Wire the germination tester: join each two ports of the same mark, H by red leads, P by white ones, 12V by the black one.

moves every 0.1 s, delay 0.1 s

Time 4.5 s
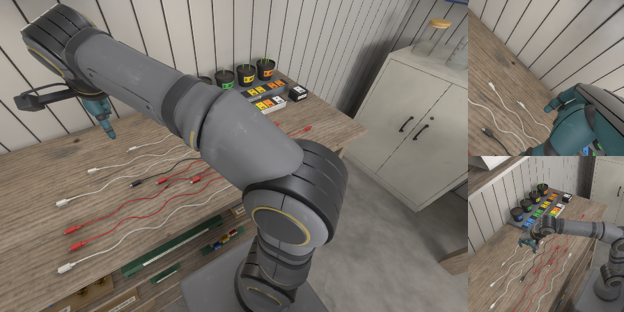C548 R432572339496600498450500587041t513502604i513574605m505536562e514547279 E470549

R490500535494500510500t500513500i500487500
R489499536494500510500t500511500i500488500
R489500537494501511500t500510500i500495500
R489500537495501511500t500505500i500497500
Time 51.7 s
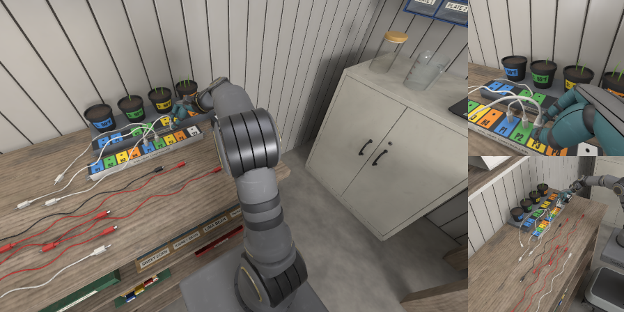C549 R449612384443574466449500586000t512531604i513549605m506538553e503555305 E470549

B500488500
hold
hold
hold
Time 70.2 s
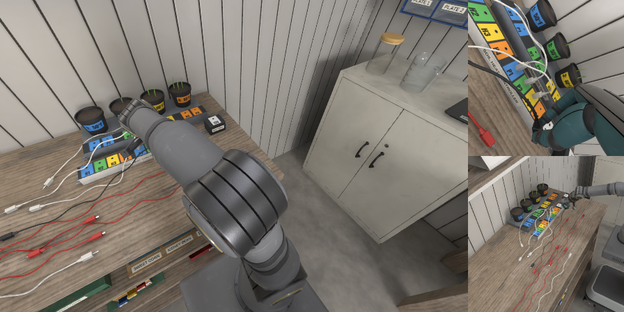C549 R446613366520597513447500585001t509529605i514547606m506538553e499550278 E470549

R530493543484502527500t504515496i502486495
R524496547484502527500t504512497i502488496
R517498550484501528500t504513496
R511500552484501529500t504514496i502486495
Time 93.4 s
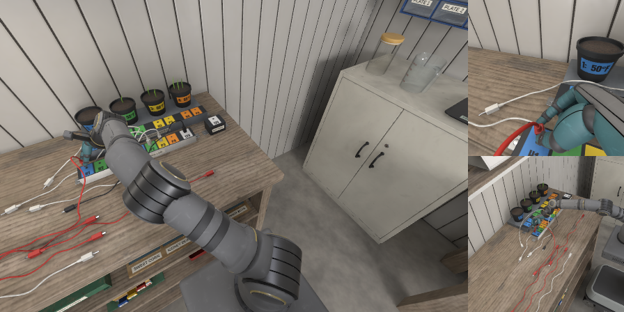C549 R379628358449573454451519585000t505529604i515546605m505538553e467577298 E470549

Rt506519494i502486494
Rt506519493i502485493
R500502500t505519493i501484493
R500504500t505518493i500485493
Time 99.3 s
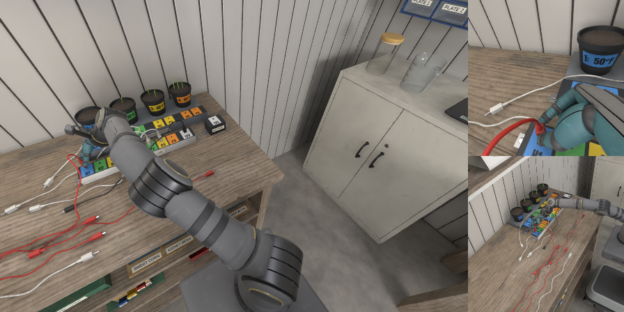C549 R378628358450568446451529582000t503530604i514546605m505538553e466580302 E470549

Rt506514496i502489495
R500503501t505516495i502487494
Rt505518494i502486494
Rt505520493i501485493
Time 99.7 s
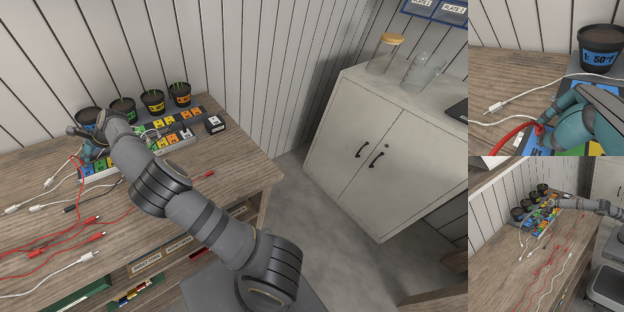C549 R378629358450568446451529582000t503530604i515544605m505538553e466580302 E470549

Rt506522492i502484492
Rt507523492i501484492
Rt510519494i500486493
Rt516518495i501486493
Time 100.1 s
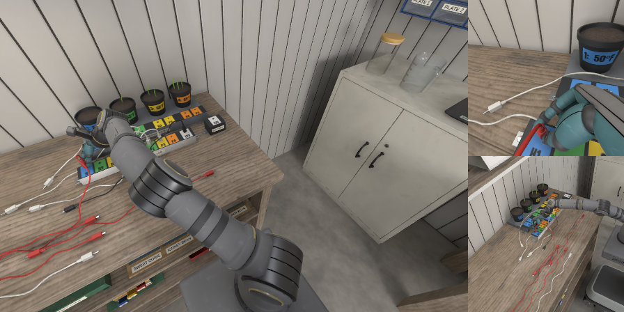C549 R378629358450568446451529582000t497535601i516540604m505538553e466580302 E470549

hold
hold
R498500501499500496500
R496500501498500491500t517516496i502488494
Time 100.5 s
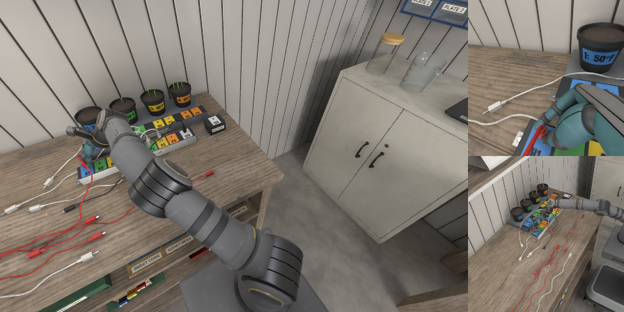C549 R378629358450568446451529582000t497535601i515540604m505538553e466580302 E470549

R494500501498500487500t516515497i501489495
R493500501498500486500t517514497i502491496
R494501500499500490500t517514497
R495502500499500494500i499492496
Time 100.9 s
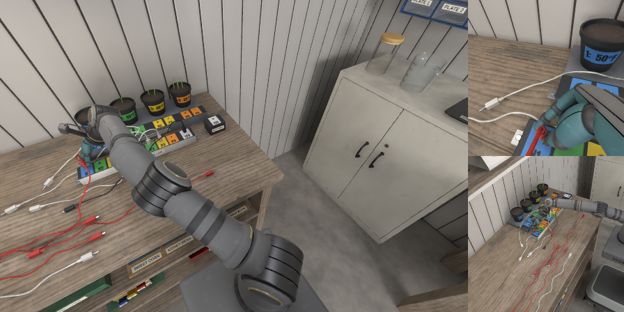C549 R378629358458572445454536581000t498534602i517539604m505538553e465587306 E470549

R496503499t514513497i495494497
hold
R498504500t514513497i499490495
hold
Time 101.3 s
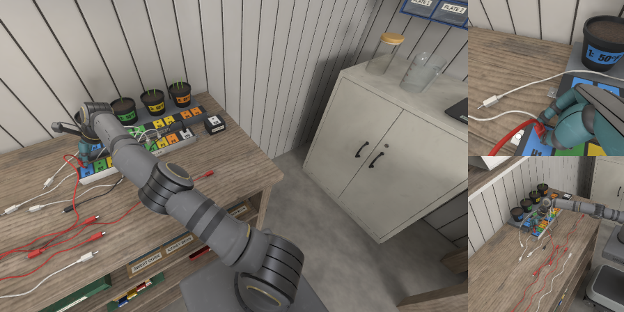C549 R377629358462574444457539581000t500533603i517542605m505538553e464591309 E470549

hold
hold
Rt513513497i499491496
hold
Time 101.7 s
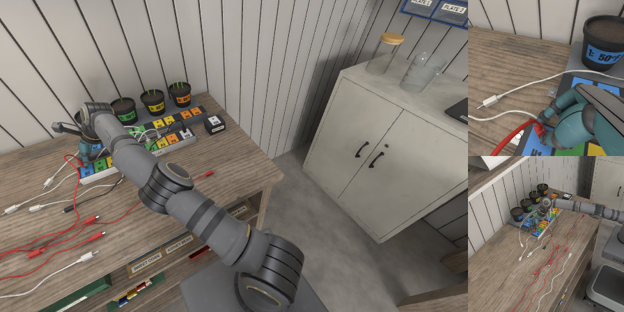C548 R377629358462574444457539581000t500533603i518542604m505538553e464591309 E470549

R499504500
R500504500
hold
R500505501
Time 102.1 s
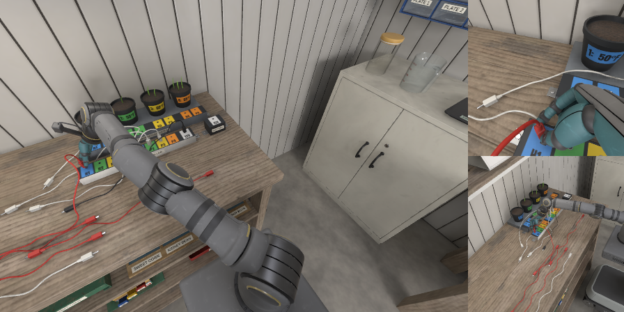C548 R377629358462574444457539581000t500533603i517542605m505538553e464591309 E470549

Rt512513497
R500504501
hold
hold
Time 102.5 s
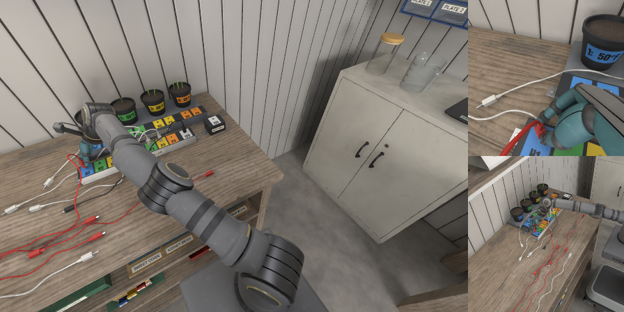C548 R377630359462574444456539581000t500533603i517542604m505538553e464591309 E470549

Rt511513497
hold
Rt508509498i499493497
R500501500t503503500i499498499
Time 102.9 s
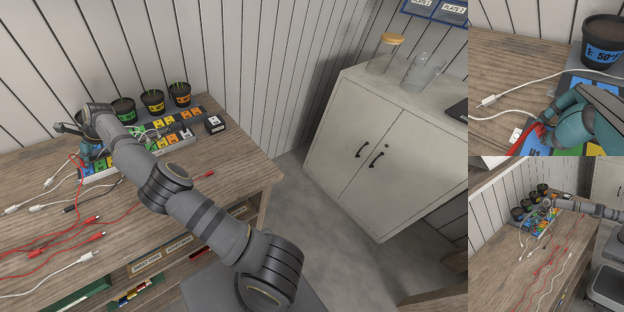C548 R377630359462574444456539581000t500533603i517541604m505538553e464591309 E470549

R501499500501500500500t500499500i500501500
R501496499510498497500t501499500i500503500
R501493498520496495500t502498500i501503500
R501490496528494493500t502498500i501503500
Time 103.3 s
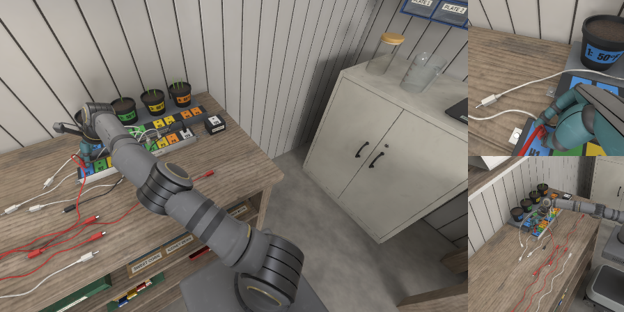C549 R378630358463575445456538582000t498531602i517542604m505538553e465589307 E470549

R502486495531493492500t504494501i500507501m500500501
R502485495532493491500t510491502i498512501m500499505e493484457
R503486496531494491500t511493502i498510501
R502489497523495493500t509496501i497506500m500500505
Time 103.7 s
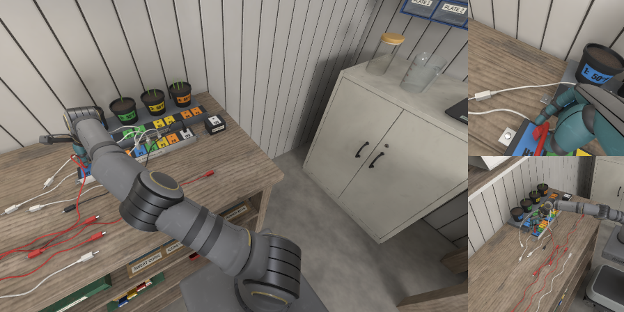C549 R378627358473591469453515587005t502526603i517549605m505538554e462583296 E470549

R502493498514497496500t505499500m500500505
Rt503500500i497501500
Rm500499503
Rm500500502
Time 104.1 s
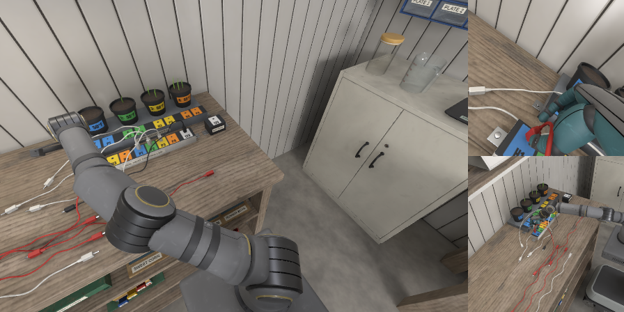C549 R379625358479597487450501586011t511523604i514555605m505537560e461581288 E470549

hold
Rt501503500i500497500
R500500501t501505500i501495500
hold
Rt500504500i500495500
